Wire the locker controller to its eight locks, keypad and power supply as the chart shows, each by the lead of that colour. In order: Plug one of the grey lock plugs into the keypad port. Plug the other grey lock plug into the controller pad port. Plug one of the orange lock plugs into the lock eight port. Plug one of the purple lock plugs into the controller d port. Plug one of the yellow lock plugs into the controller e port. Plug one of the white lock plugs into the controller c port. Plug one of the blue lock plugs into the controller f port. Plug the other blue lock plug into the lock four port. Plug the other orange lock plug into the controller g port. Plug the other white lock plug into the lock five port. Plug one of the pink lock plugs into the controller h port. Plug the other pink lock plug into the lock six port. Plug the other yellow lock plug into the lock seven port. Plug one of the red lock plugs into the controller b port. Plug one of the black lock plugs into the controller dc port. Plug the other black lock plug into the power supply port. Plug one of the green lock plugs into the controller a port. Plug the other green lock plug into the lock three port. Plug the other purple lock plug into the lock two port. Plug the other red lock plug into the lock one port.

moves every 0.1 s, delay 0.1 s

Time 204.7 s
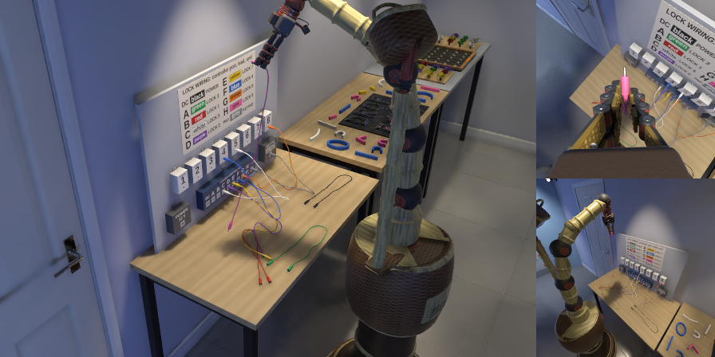C532 R503669708451587492485500599011e614659664

R537518538501505496500
R539517538501504497500
R541517539501504497500
R542517539501504497500
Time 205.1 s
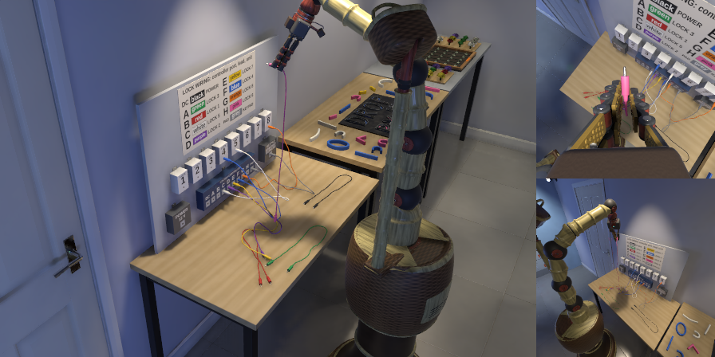C532 R518677724454589496491500600011e621658662

R541517539501504497500
R540517539501504497500
R539517538501504497500
R539518539501504497500
